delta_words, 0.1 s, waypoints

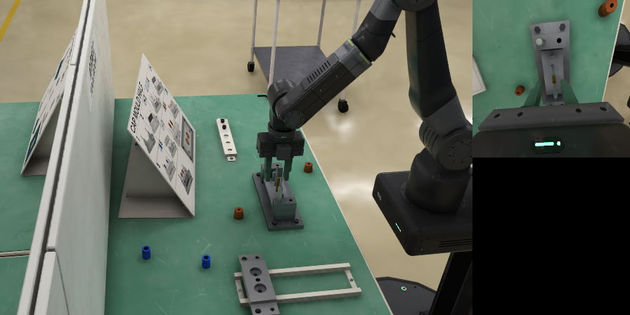R 141 827 1139, 0 100 0, 99 0 15, 38. Base. Camera 917, 2 56 83, 100 -4 0

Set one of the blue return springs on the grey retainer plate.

R left 27 up 28 near 25 ccw 1 B500500500
